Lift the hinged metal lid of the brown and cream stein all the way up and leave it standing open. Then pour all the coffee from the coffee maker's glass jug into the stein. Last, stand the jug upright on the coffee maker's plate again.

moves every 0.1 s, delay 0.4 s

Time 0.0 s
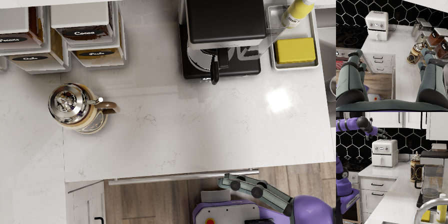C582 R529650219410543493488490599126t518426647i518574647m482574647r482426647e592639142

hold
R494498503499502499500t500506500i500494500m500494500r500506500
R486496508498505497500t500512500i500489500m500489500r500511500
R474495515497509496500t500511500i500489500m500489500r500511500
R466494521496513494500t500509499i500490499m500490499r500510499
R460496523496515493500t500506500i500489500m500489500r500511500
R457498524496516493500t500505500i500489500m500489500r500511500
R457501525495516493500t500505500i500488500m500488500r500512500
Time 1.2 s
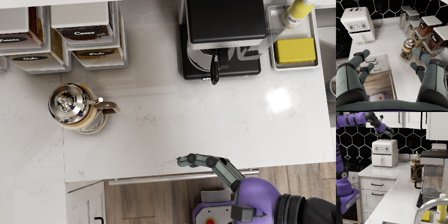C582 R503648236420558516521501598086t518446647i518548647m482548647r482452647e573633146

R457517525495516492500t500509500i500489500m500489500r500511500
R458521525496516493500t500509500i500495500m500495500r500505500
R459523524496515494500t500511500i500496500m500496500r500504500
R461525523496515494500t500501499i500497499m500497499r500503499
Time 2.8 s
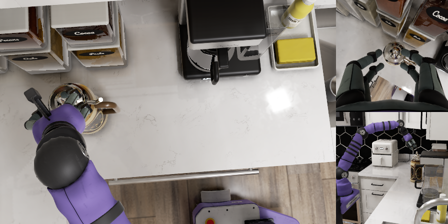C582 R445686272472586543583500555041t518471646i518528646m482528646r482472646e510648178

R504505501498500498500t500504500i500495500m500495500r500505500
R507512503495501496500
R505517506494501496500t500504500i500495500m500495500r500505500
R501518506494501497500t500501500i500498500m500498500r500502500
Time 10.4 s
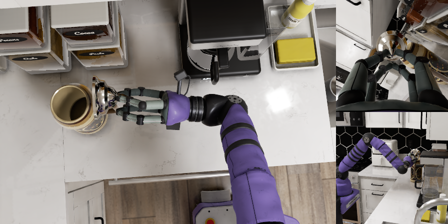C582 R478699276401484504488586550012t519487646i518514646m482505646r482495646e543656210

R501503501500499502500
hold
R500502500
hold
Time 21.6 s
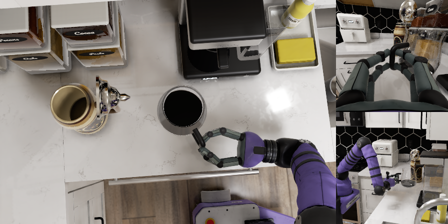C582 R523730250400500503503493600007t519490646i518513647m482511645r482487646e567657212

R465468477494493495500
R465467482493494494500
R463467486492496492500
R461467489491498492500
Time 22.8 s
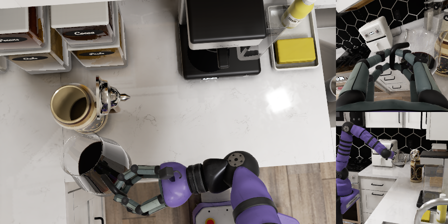C582 R474693228406528479490536593007t519490646i518513647m482511645r482488646e549634170

R465483510492514495500
R468486510492515496500
R472489509493516497500
R475491507494517498500
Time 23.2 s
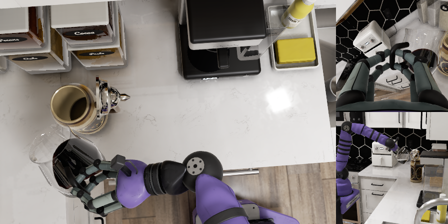C582 R453683232408538489512553584007t519490646i518513647m482511646r482488646e546633168

R480493506496518499500
R483495505498518500500
R486496504498519500500
R488497503499519500500
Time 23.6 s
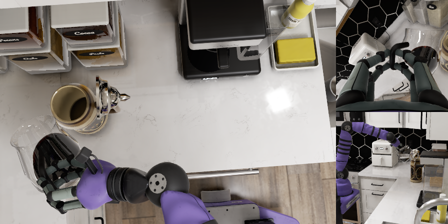C582 R442680235410543503531561573007t519490646i518513647m482511646r482488646e544633166

R490498502500519500500
R491499502500518500500
R493499502501515500500t500526485i500458471r500538475
R496498501501512500500
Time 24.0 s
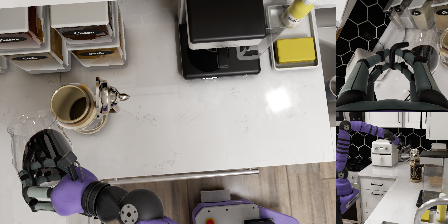C582 R434679237415545528552564556007t519490646i518513647m482511646r482488646e544633161

R497498500501511500500
R496498500502510501500
R496498500502508501500
R498499500501508500500
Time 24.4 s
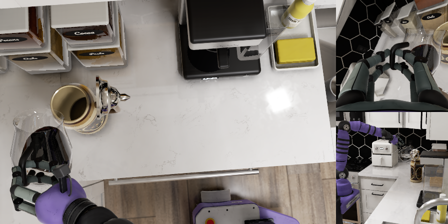C582 R432679238423546545563564543007t519490646i518513647m482511646r482488646e543632159

R498499501501508500500
R497499501501507500500
R498498502501506500500
hold
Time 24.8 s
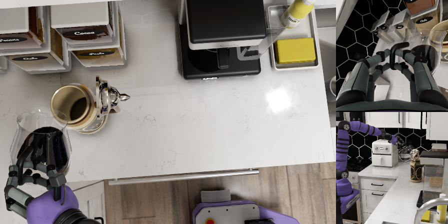C582 R430679238428545554567564537007t519490646i518513647m482511646r482488646e541633156

hold
hold
hold
R500498500
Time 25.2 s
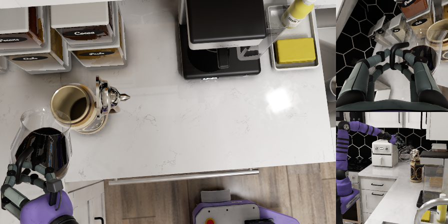C582 R429679238433544559570564531007t519490646i518513647m482511646r482488646e537633153

hold
hold
R501497501
hold
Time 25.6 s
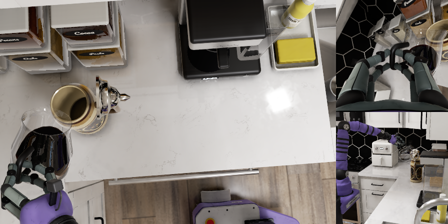C582 R429679238433544559570564531007t519490646i518513647m482511646r482488646e537633153

hold
hold
R501495503498501501500
R502492506495501502500
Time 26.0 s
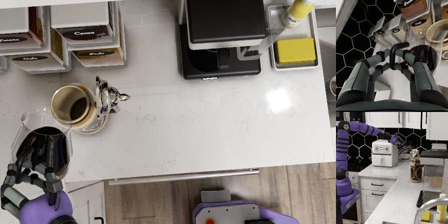C582 R429679238433544559570564531007t519490646i518513647m482511646r482488646e537633153

R503490508494500503500
R504491507493499503500
R504491507493499503500
R504491507494500503500
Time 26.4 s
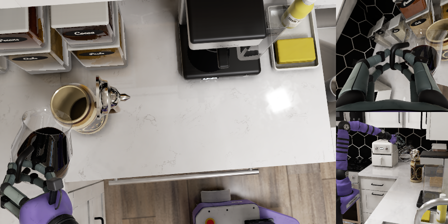C582 R429678240433546558569567527007t519490646i518513647m482511646r482488646e538633155

R504492507494500502500
R503492507494500503500
R503493507494500503500
R504493507493500503500
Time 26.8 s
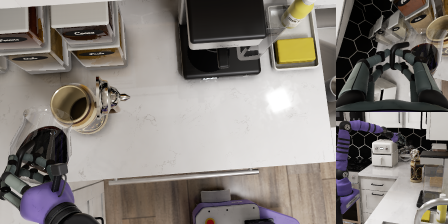C582 R431674243430549552566573519007t519490646i518513647m482511646r482488646e539633158

R504493507493500503500
R504493508494500503500
R504493508494500503500
R504493508493500503500i500458470
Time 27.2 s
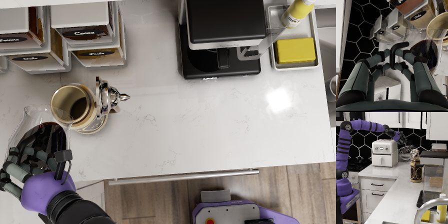C582 R432672246428552547563577512007t519490646i518513647m482511646r482488646e538633160

R504493508493500503500
R504494508493500502500
R505494508493500503500
R505494509493500503500
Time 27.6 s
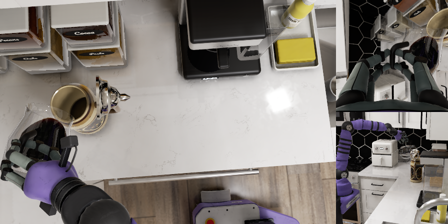C582 R433670249426553541559580503007t519490646i518513647m482512646r482489646e537634163

R504494509493500503500
R504494509493500503500
R505495509493500503500
R505495509493500503500
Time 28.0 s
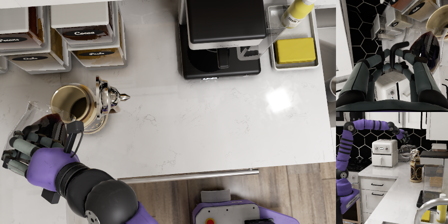C582 R435668253424554535556582494007t519490646i518513647m482512646r482489646e535635166

R504495509493500503500
R504496509493499503500
R505496510493500503500
R505495510493500503500
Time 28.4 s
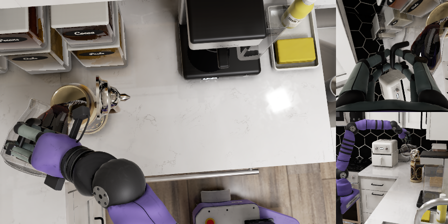C582 R436666257421555529552584484007t519490646i518513647m482512646r482489646e533636170

R505495510493500503500m500463476r500536476
R505496510492500503500
R505497511492500504500
R505497511492500504500
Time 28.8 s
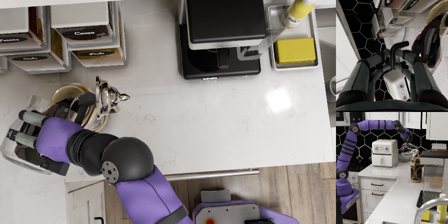C582 R438665261419554523550584477007t519490646i518513647m482512646r482489646e531638176

R505497512492500503500
R505497512492500503500
R506498513491500504500
R506499513491500504500
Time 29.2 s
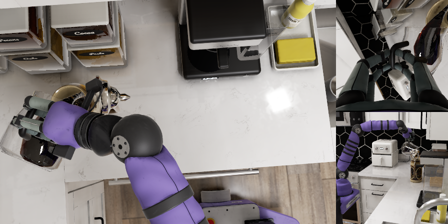C582 R440664266417553516545582466007t519490646i518513647m482512646r482489646e530641182

R506499513491500504500
R505499513491500504500
R505499513491500503500
R505499512491500503500
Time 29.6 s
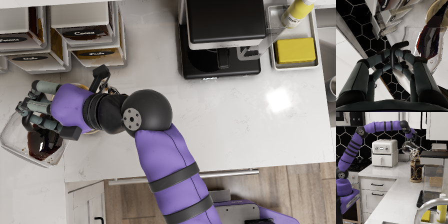C582 R442664271414551511542580457007t519490646i518512646m482512646r482489646e529645189

R504500510493500503500
R504500507495500503500
R503499504497500502500
hold
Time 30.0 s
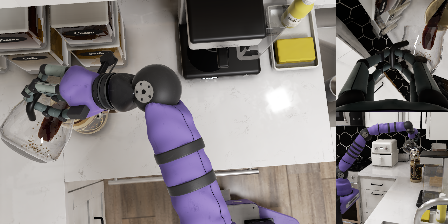C582 R444664277412548504539575447007t519489646i518512646m482512646r482489646e528650198

hold
R500499499
hold
hold
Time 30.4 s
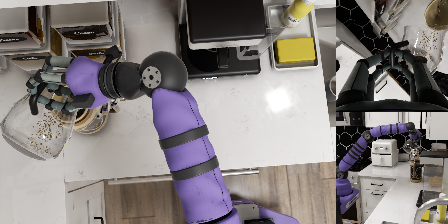C582 R445664279411546502537574443007t519489646i518512646m482512646r482489646e528652201

R500499500498500500500
hold
hold
R501499499500500501500
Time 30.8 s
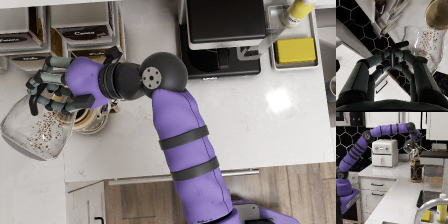C582 R444664279411546502537574444007t519489646i518512646m482512646r482489646e528652201

hold
Rm500462475
hold
hold
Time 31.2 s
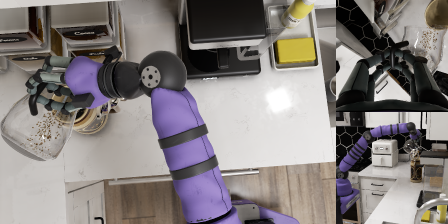C582 R444664279411546502537573443007t519489646i518512646m482512646r482489646e528652201

hold
hold
hold
hold
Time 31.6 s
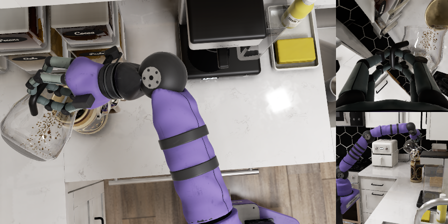C582 R444664279411546502537574443007t519489646i518512646m482512646r482489646e528652201

hold
R499499496501500500500
R498499492504501499500
R496498486508501499500
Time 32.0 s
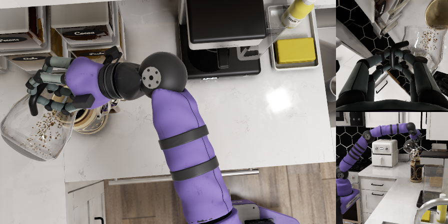C582 R444664279411546502537574443007t519489646i518512646m482512646r482489646e528652201

R496498484510501498500
R495499483510500497500
R495499483510500497500
R495499483511500496500
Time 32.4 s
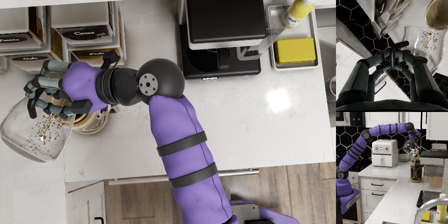C582 R443664275412547507537578450007t519489646i518512646m482512646r482489646e529648195

R495500482511500496500
R494501483510500496500
R494501483511500496500
R494502481513500495500
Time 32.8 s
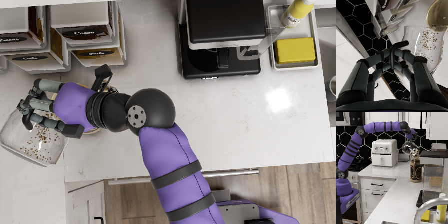C582 R441664269414549514541583462007t519489646i518512646m482512646r482489646e530642185

R493504478514500495500
R492506476515500494500
R491507476517500493500
R492508477517500493500
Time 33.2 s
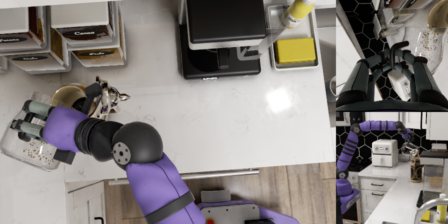C582 R438666261418552524547585477007t519489646i518512646m482512646r482489646e532638175

R493510477517501494500
R493512479518501494500
R493512480517500493500
R494512483516500493500
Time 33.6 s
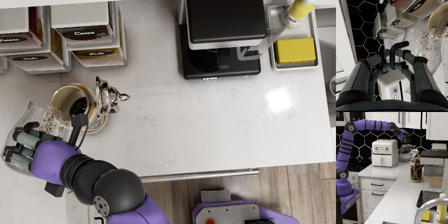C582 R434670250423552538556583501007t519489646i518512646m482512646r482489646e536634165

R495511485515500494500
R496509486513497496500
R499508489511493497500
R503506494508492497500
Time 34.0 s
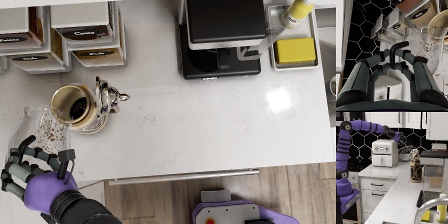C582 R431675243428548550563575519007t519489646i518512646m482512646r482489646e539633158

R504502498504493498500
R503499499501493499500
R504498500500493500500
R504498500501493500500
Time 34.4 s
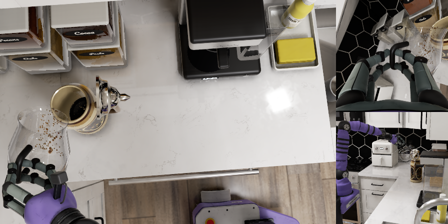C582 R430679238426544552565567535007t519489646i518512646m482512646r482489646e541633157

R503498499501493500500
R505498499501489500500
R508498499501484500500
R511498500502481500500e504501511
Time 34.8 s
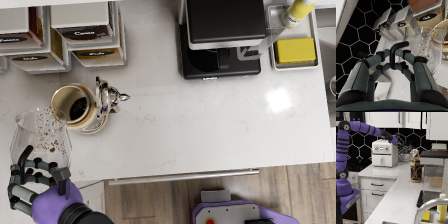C582 R432679238422544544561567542007t519490646i518513646m482512646r482489646e543632159

R513499500503481501500
R516501500503481501500
R516502497504481501500
R519503497505482501500
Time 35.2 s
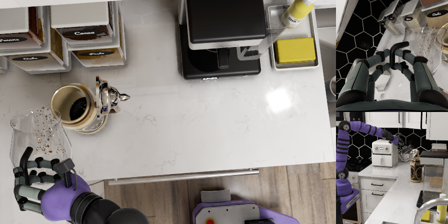C582 R435678237413543524549566557007t519490646i518513646m482512646r482489646e545633162

R523505496506482502500
R528507494507482503500
R532510492508483504500
R536514491510485505500
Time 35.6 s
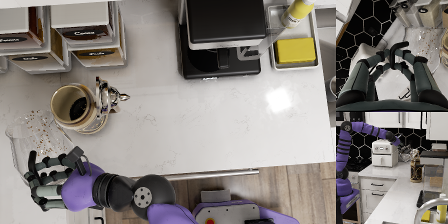C582 R443680235409541502529563572007t519490646i518513646m482512646r482489646e545633167

R539517491511486507500
R542519490512487508500
R545522491513489509500
R547526493513491510500
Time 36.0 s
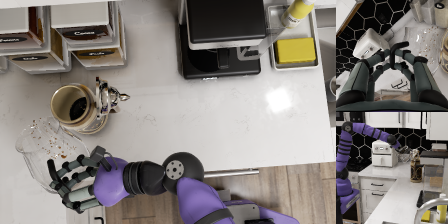C582 R455684232408536486509555583007t519490646i518513646m482512646r482489646e547634170

R548528495513493511500
R547530499512495511500
R546532501512497511500e513509529
R544533505512498511500e516513534
